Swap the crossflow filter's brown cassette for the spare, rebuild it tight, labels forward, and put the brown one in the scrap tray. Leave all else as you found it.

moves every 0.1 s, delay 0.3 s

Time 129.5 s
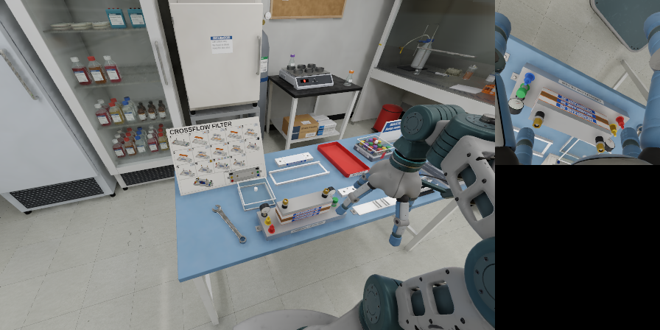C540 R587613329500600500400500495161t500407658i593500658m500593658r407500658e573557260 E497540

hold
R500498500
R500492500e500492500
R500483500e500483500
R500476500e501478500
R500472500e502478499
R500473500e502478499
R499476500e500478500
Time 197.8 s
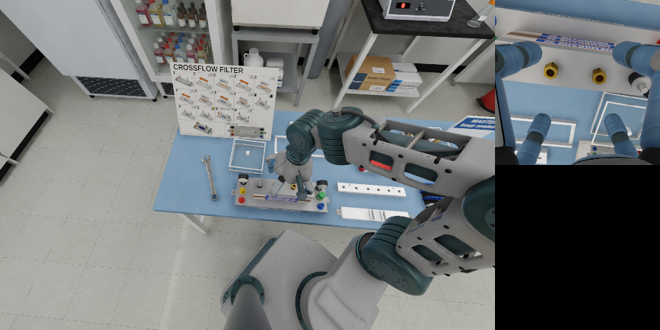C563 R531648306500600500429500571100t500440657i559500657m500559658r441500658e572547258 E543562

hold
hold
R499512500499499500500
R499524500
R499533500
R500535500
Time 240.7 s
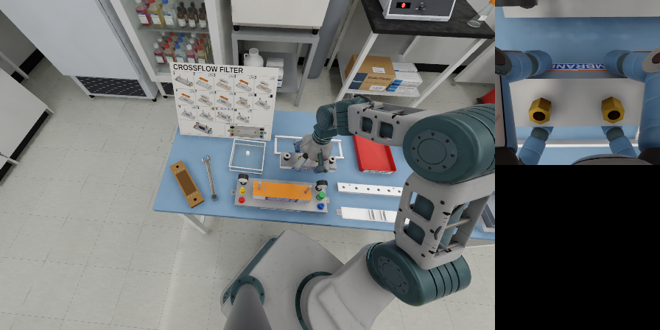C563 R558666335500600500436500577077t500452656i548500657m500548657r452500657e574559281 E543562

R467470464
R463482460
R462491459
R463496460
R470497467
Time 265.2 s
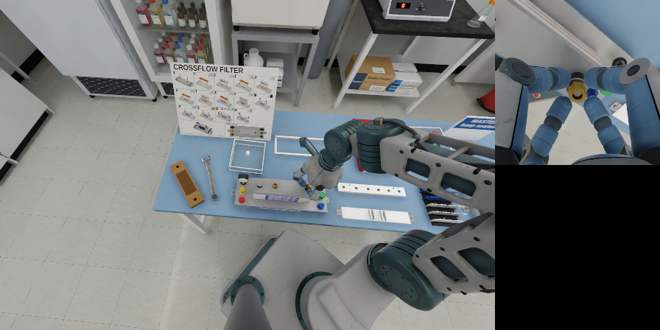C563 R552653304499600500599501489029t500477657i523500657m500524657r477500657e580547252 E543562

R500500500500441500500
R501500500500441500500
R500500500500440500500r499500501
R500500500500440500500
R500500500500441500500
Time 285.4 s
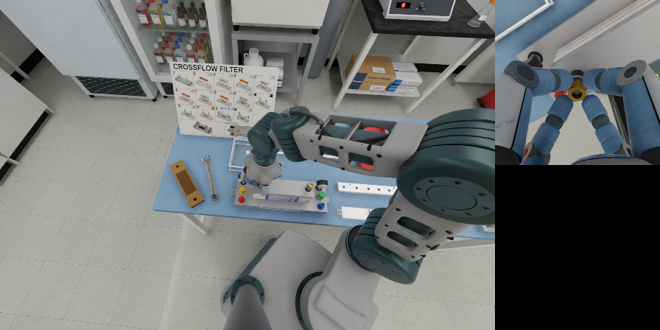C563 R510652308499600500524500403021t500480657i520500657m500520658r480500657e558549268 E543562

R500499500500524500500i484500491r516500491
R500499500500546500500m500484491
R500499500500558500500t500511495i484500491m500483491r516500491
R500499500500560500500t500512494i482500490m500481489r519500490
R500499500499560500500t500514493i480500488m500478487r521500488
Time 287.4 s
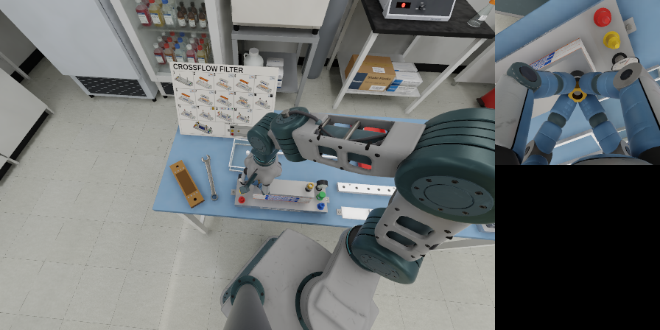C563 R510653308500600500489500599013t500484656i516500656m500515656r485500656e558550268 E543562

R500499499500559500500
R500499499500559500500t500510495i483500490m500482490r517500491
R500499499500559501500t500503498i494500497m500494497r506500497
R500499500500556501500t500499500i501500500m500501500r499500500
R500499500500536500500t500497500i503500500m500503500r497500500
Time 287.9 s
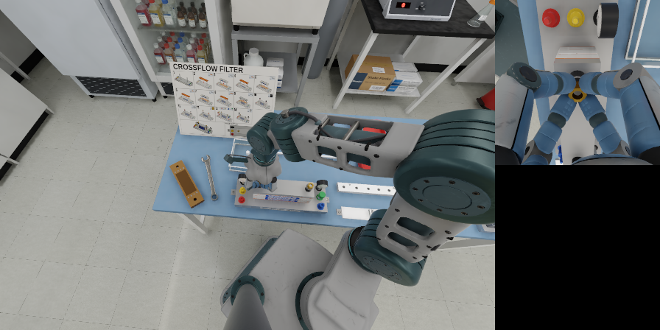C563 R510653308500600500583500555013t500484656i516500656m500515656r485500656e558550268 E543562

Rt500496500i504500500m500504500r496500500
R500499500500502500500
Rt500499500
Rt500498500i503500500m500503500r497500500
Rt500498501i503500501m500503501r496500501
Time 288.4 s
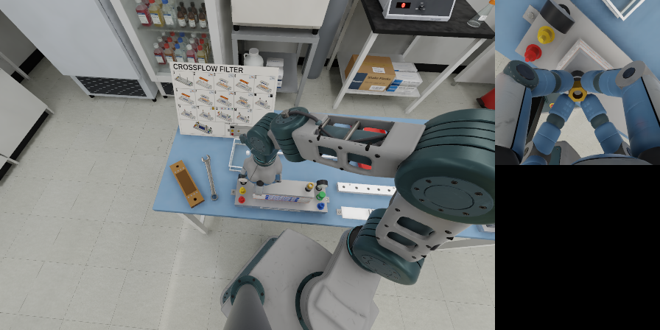C563 R510653308500600500599500483020t500481656i519500656m500519657r482500656e558550268 E543562

R501500500500496500500t500497501i503500501m500503501
R501500500500476500500t500498501r497500501
R500500500500454500500
R500500500500443500500m500501500
R500500500500441500500m500501500
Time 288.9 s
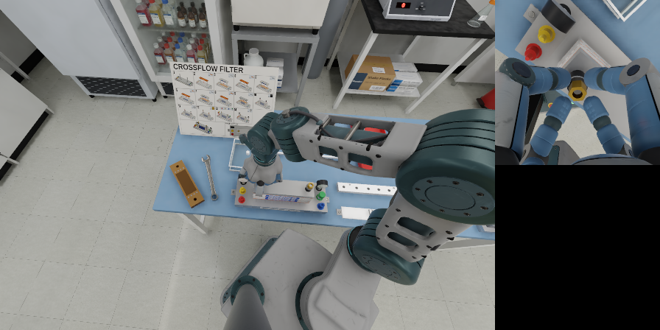C563 R510652308499600500599501490027t500477657i523500657m500523657r477500657e558550268 E543562

R500500500501440500500
R500500500501440500500
R500500499500441499500
R500500500500441499500
R499500500500440500500
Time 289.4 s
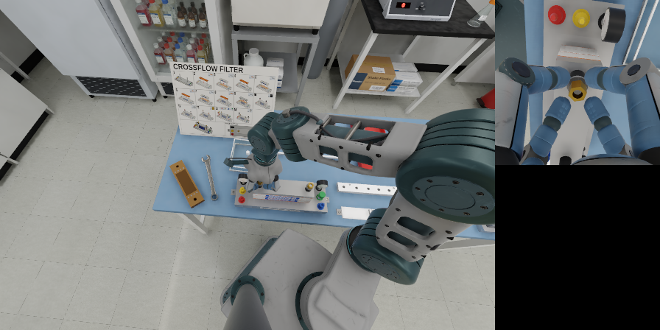C563 R510653308499600500559500581029t500476657i524500657m500524657r476500657e558550268 E543562

R500500500500440500500
R500500500500441500500
R500500500501441500500
R500500500501441500500
R500499499500441500500
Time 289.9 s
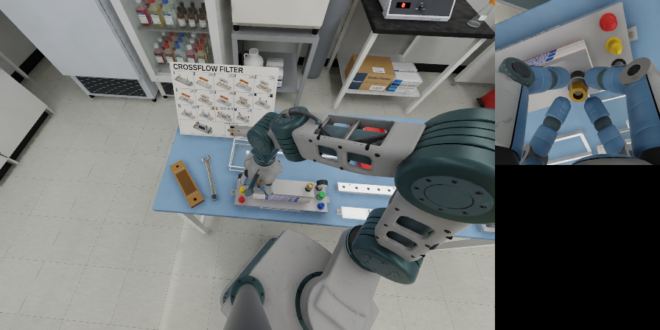C563 R510653308500600500456500590029t500476657i524500657m500524657r476500657e558550268 E543562

R500499500500441499500
R499500500501440500500
R500500500501440500500
R500500500500441500500
R500500500500441499500
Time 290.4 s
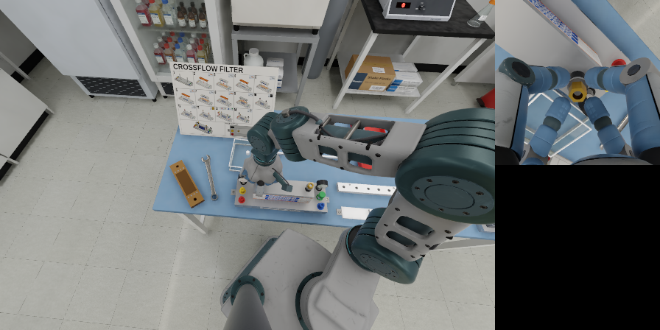C563 R510652308500600500400500503029t500476657i524500657m500524657r476500657e558549268 E543562

R500500500501441500500
R500500499501440500500
R501500500501440500500t500504500i496500500m500495500r505500500
R500500500500441499500
R500500500500445500500t500504500m500495500r505500500
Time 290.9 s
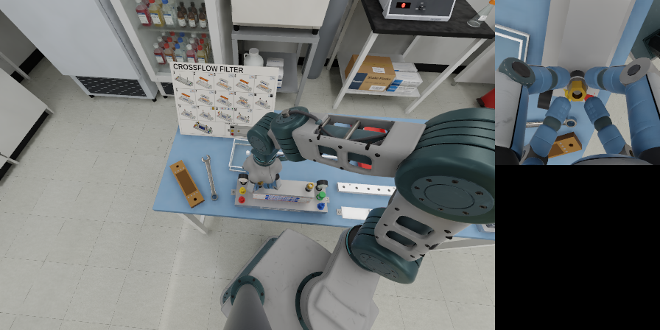C563 R510653308499600500452500412029t500476657i524500657m500524657r476500657e558549268 E543562

R500500500500465500500t500504500i496500500m500495500r505500500
R501499500501487500500t500501500i498500500m500497499r502500499
R500499500t500506497i490500496m500489495r510500495
R500500500500504500500t500512494i482500491m500481490r518500490
R500500500500525500500m500483490
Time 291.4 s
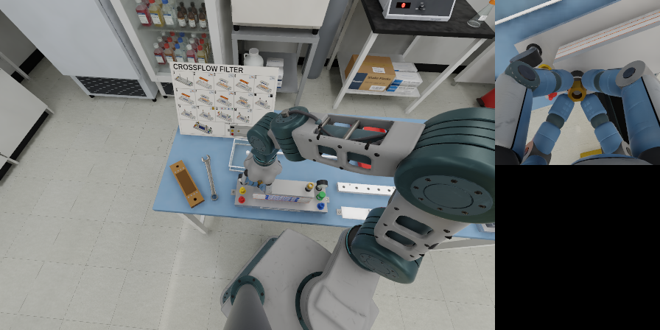C563 R510653308500600500535500406018t500481657i519500657m500518658r482500657e558549268 E543562

R500499500500546500500i486500492m500484491
R500499500500557500500t500511494i485500491m500483490r517500491
R500499500499559501500t500512493i482500489m500481488r519500489e502502500
R500499500500560501500t500514492i480500487m500478486r521500487
R501499500500560500500t500515492i478500487m500477486r522500487
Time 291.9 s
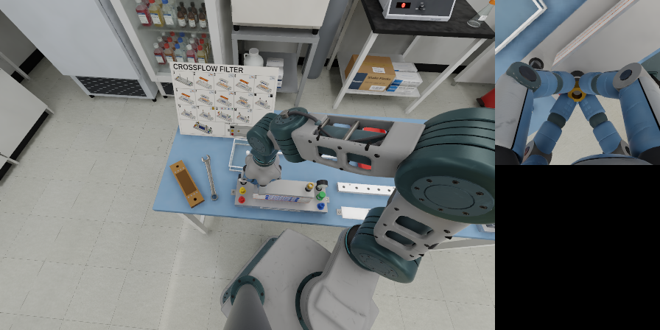C563 R510653308500600500491500400014t500483656i515500656m500516656r484500656e558549268 E543562

R501499500499560500500i479500487
R501499500499559500500
R501499500500559500500
R501499500500560500500
R501499499499560500500
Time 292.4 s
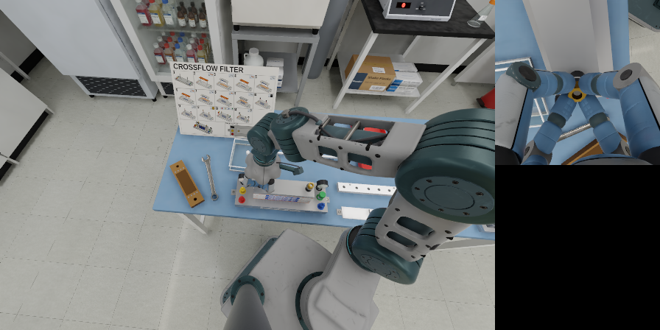C563 R510653308499600500407500462013t500483656i515500655m500515656r485500656e558550268 E543562

R501499499499560500500
R501499499499559500500e503502499
R501499499500559500500
R501499499500559501500
R501499499500559500500
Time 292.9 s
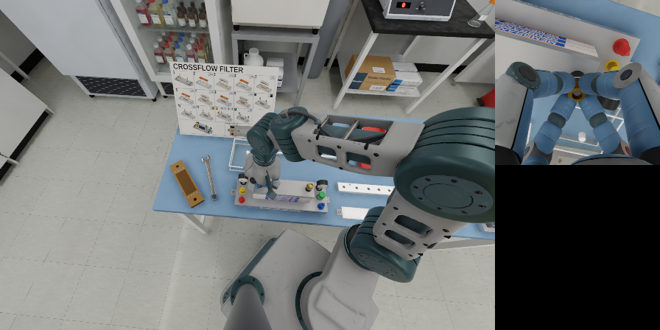C563 R510653308500600500424500565013t500483656i515500655m500515656r485500656e558549268 E543562

R500499499499559500500
R500499499499560501500
R500499499500560501500
R500499499500559500500
R500499499500559500500
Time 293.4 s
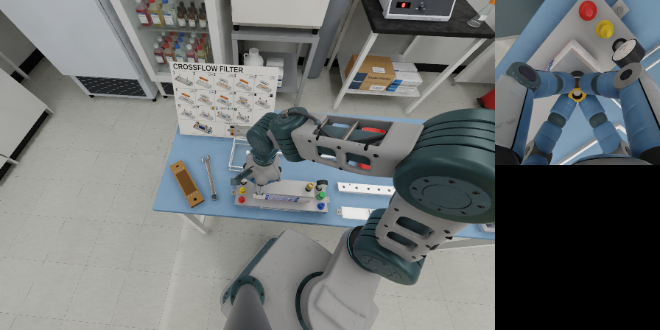C563 R510653308500600500522500598013t500484656i515500656m500516656r485500656e558550268 E543562

R500499499500559500500t500511495i484500491m500482490r517500491
R500499499500559501500t500504498i494500497m500494497r506500497
R500499499500556501500t500499500i501500500m500501500r499500500e503502499
R500499500500536500500t500497500i503500500m500503500r497500500
R500500500500509500500t500496500i504500500m500504500r496500500
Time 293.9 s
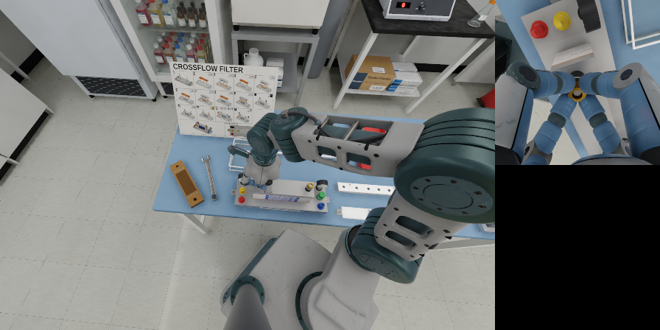C563 R510653308500600500597500526014t500483656i516500656m500516656r485500656e557550268 E543562

R499500500500478500500
R500500500500454500500t500499500
R501500500500443500500t500499500i502500500m500503500r497500500
R500500500500441500500t500498501i503500501r496500501
R500500500501440500500i503500501m500503501
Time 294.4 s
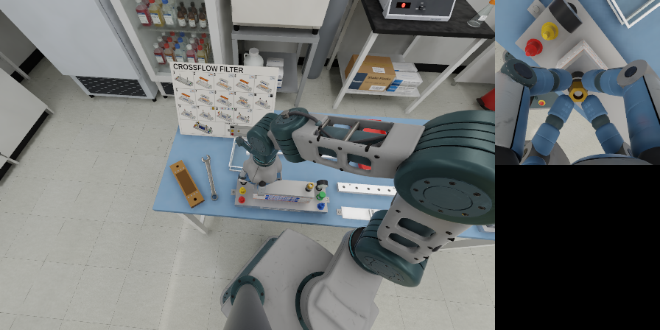C563 R510653308500600500600500507023t500479656i520500656m500520657r481500656e558550268 E543562

R501499500501440500500t500498501i503500501r497500501
R500499500500441500500
R500500500500441499500t500499500m500501500
R500500500500440499500t500499500
R500500499500440500500
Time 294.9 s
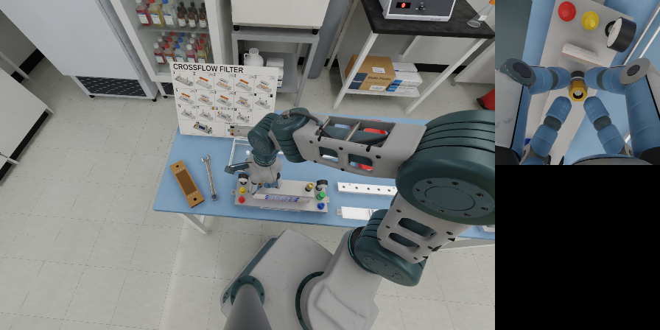C563 R510653308499600500540500591028t500477657i523500657m500523657r476500657e558550268 E543562

R500500500500441500500
R500500500501441500500
R500500500501441500500
R500500500500441500500
R500500500500440499500
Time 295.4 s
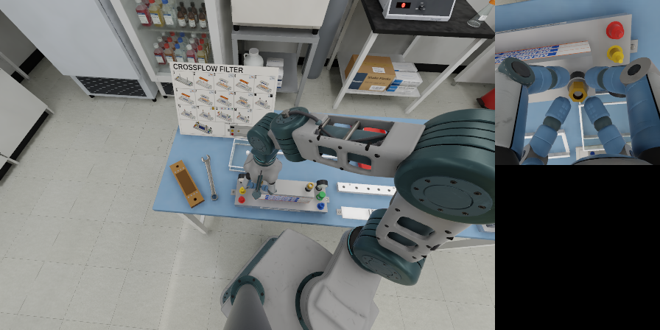C563 R510653308500600500438500578030t500476657i524500657m500524657r476500657e558550268 E543562

R500500500501440499500
R500500499501441500500
R500500500500441500500
R500500500500441499500
R500500500500441500500
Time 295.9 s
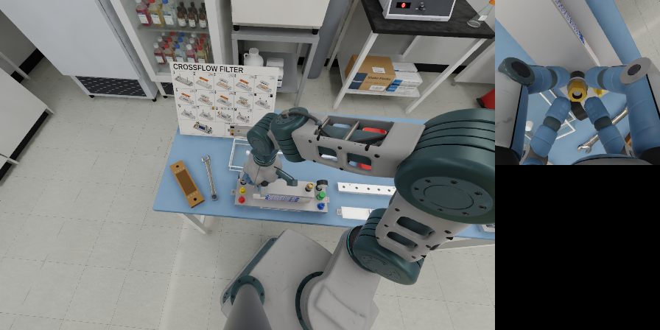C563 R510653308500600500402500480030t500476657i524500657m500524657r476500657e558550268 E543562

R500500499501440500500
R501500500501440500500
R500500500501441500500
R500500500500445500500
R500499500500465500500
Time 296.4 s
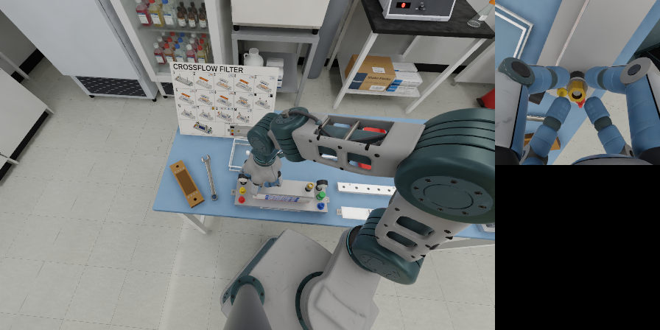C563 R510653308499600500472500404030t500476657i524500657m500524657r476500657e558550268 E543562

R500499500500487500500
hold
hold
Rt500506500i495500500m500494500r505500500
Rt500503499i496500499m500495499r504500499
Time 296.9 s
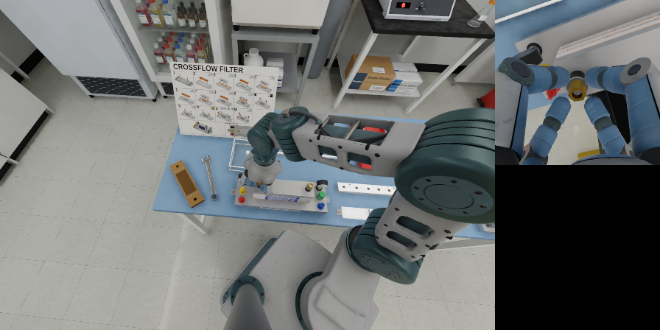C563 R510653308499600500535500406030t500476657i524500657m500524657r476500657e558550268 E543562

Rt500513494i480500490m500480490r520500490
Rt500504500i496500500m500496500r504500500
Rt500497502i503500502m500504502r498500502
Rt500508496i488500494m500486493r512500494
R500501500t500521486i469500478m500467477r531500478
Rt500530479i458500465m500457464r542500465
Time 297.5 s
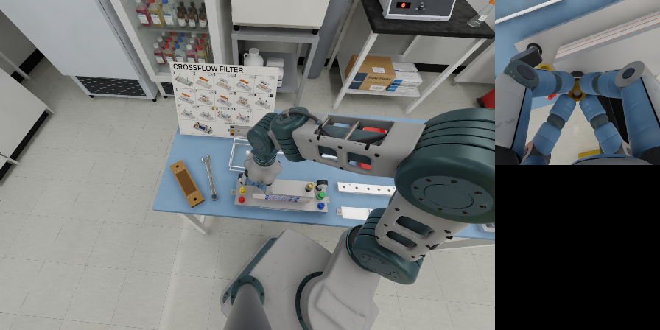C563 R510653308499600500535500406017t500482656i517500656m500517656r483500656e558550268 E543562

R500499500500503500500t500528481i460500467m500459466r540500467
R500499500500523500500i461500468
R500499500500545500500t500527482
R500499500500556500500
R500499500500558500500
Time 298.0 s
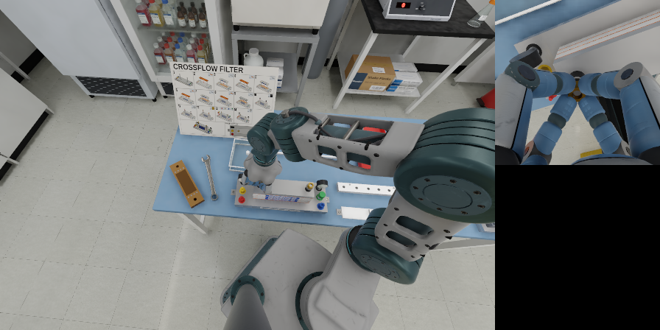C563 R510653308500600500529500404013t500484655i515500654m500515655r486500655e558550268 E543562

R500499500500558500500
R501499500500558500500e502502499
R501499500500558500500
R501500500500558500500
R501500500499558500500
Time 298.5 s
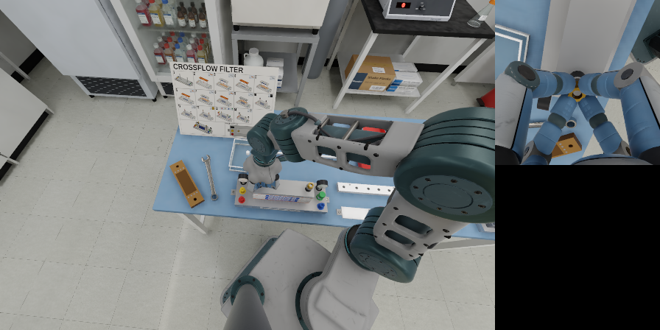C563 R510653308500600500434500425013t500484655i515500654m500515655r486500655e557549268 E543562

R501500499499558500500
R501500499500557500500
R501500499500557500500
R501500499499558500500
R501500499499558501500
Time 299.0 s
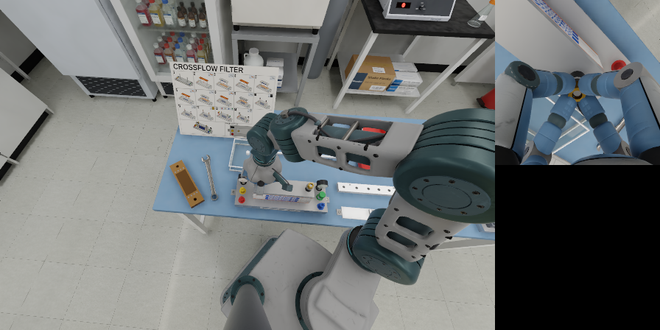C563 R510653308500600500402500521013t500484655i515500654m500515655r486500655e558550268 E543562

R501500499500558500500
R501500499500556500500
R500500499499550500500e502503500
R500500499499544501500
R500500499500541501500
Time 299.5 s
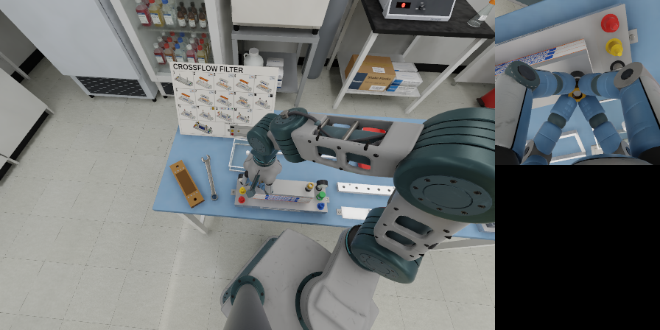C563 R510653308500600501470499595013t500484655i515500654m500515655r486500655e557549268 E543562

R500500499500541500500
R500500499500541500500
R500500499500541500500
R500500499500540500500
R500500499500540501500
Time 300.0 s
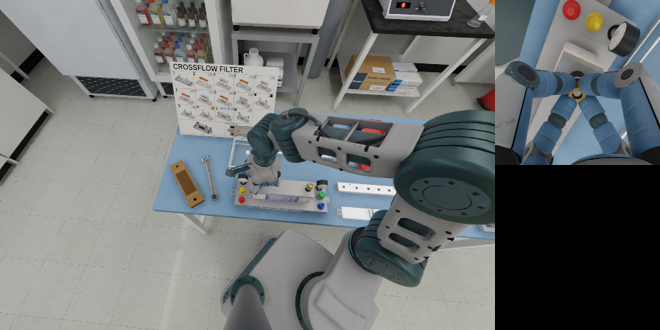C563 R510653308500600500548500588013t500484655i515500655m500515655r486500654e558550268 E543562

R500500499500541501500
R499500499499539500500t500521488i468500477m500467476r531500478
R500500500499525500500t500507496i487500493m500488493r511500494
R500500500500510500500t500498500i500500499m500501500r499500500
Rt500496500i502500499m500503500r497500499
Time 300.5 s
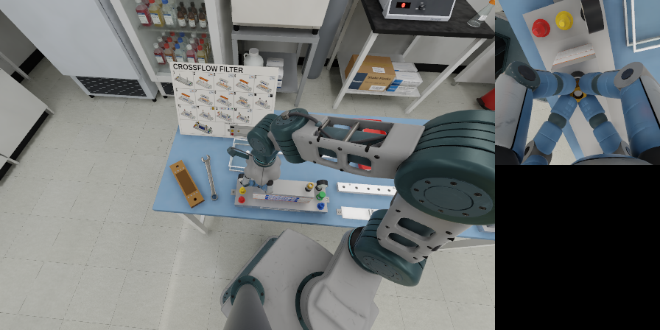C563 R510653308500600501594500534012t500484655i516500655m500515655r486500654e558550268 E543562

Rt500495500i504500499m500505500r495500499
Rt500489502i509500501m500511501r489500501
Rt500491502i512500502m500512501r488500502
Rt500494502i509500502m500508502
Rt500498501i504500501r496500502
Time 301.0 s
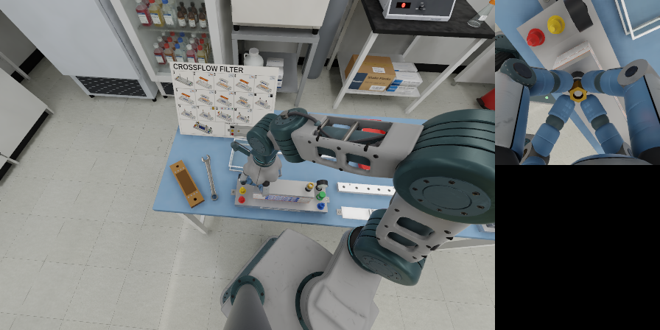C563 R510653308500600500598500519021t500479655i520500655m500519655r481500654e558550268 E543562

Rt500499501i501500501m500501501
Rr499500501
Rt500499500
hold
R500498500
R500486500
R497475501500498500500t500494500i506500500m500506500r494500500
R479476503500490500500t500482500i518500500m500518500r482500500
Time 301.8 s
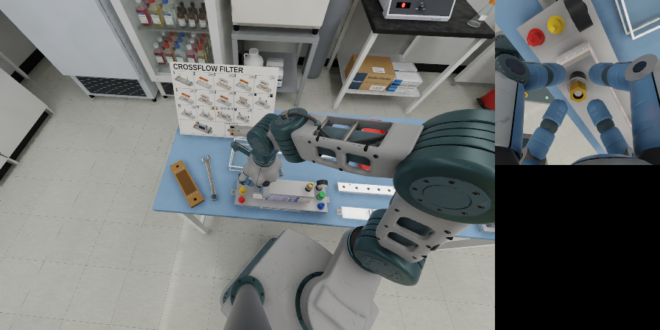C563 R510653308500600500598500519040t500471657i529500658m500529658r471500657e558550268 E543562

R459485507500481500500t500472500i529500500m500529500r471500500
R446494509500476500500t500477500
R442498509500474500500
R442500509500473500500
R442500509500473500500m500503500
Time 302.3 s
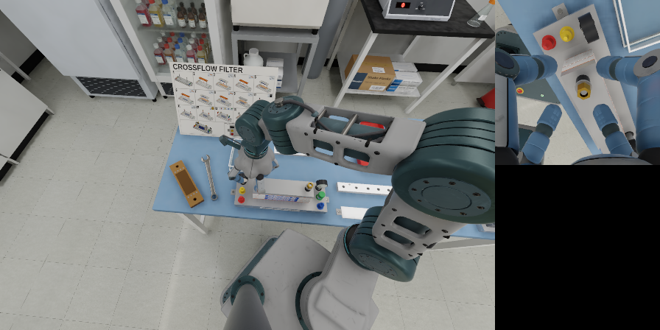C563 R501644309499600500594500533072t500454658i544500658m500544658r456500658e554550269 E543562

R442501509501474500500e454519516
R442502509501474501500
R444507509501474501500
R445514510501474501500
R449525508501477501500
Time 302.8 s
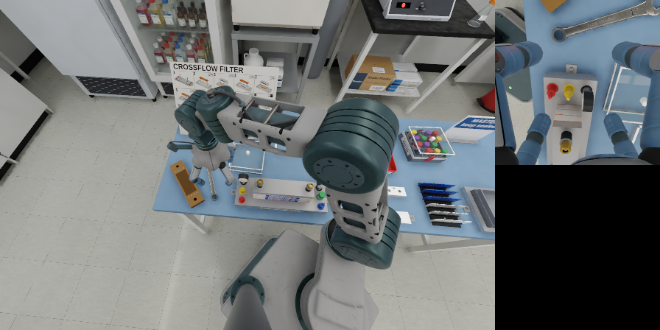C563 R471644314500600500568500573099t500441657i559500658m500559658r441500658e530558279 E543562

R456534507501480501500
R468544505501485500500
R480550504500491501500
R491544503500496501500
R498532502
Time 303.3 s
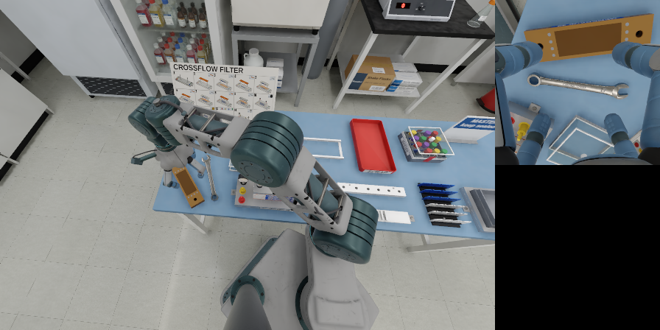C563 R443654318500600500529500596100t500441657i559500658m500559658r441500658e505571286 E543562

R500516500
R501505500
R501500500
hold
hold
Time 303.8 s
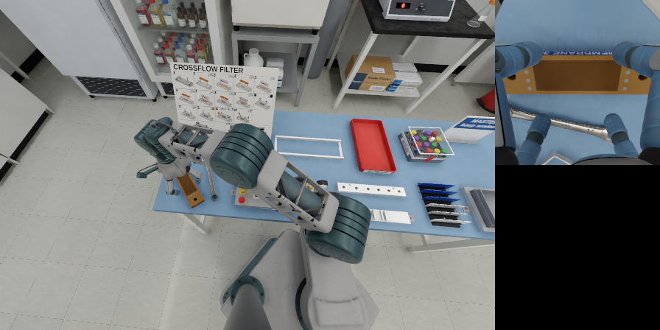C563 R437673319500600500521500598100t500441657i559500658m500559658r441500658e497581289 E543562

R501511499
R501522499
R500524500e498514502
R500518500
R501510500
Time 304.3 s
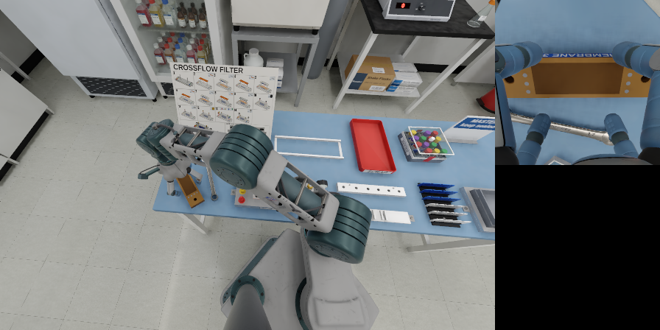C563 R437676319500600500521500598100t500441657i559500658m500559658r441500658e497582289 E543562

hold
hold
hold
Rt500512500i488500500m500488500r512500500
hold
Rt500512500i488500500m500488500r512500500
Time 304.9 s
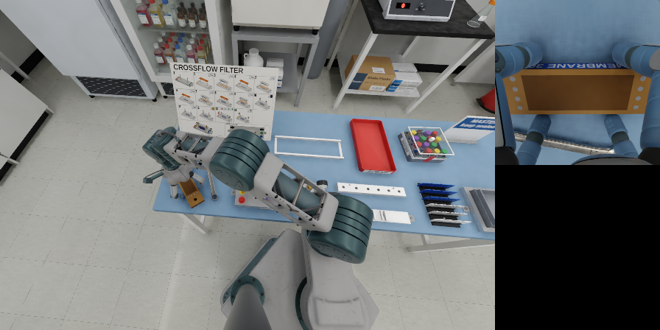C563 R437683319500600500521500598100t500441657i559500658m500559658r441500658e496586290 E543562

Rt500501499i497500499m500498499r503500499
Rt500505499i491500498m500491498r510500498
Rt500510497i484500496m500483496r517500496
Rt500511498i483500496m500482496r518500496
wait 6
R500489499
R500477499
R500462500
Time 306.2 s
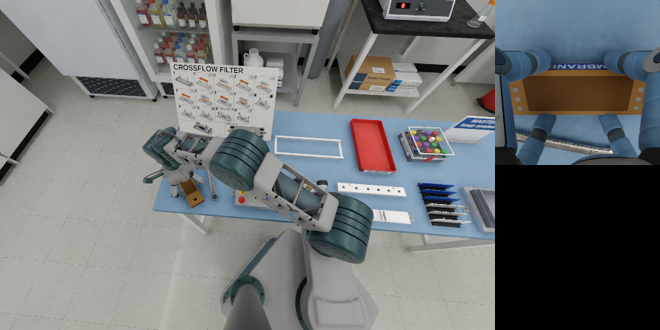C563 R437683319500600500521500598080t500451657i549500657m500550657r450500657e496586290 E543562

R502450500
R506444501
R514446503500501500500
R529456507500503500500
R543467509500504499500
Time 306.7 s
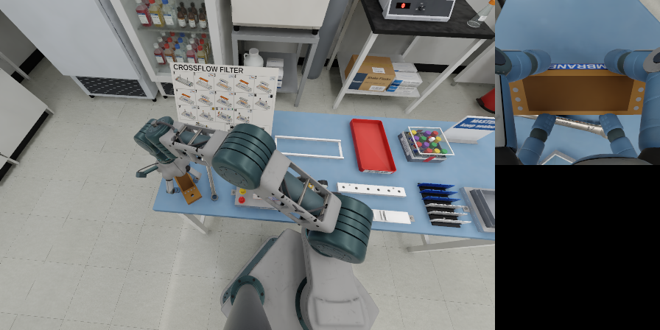C563 R438669319499600500521500598080t500451657i549500657m500550657r450500657e499579288 E543562

R553478512500505499500
R556487512500505500500
R557494513500506500500
R557497512499506500500
R556498512499505499500
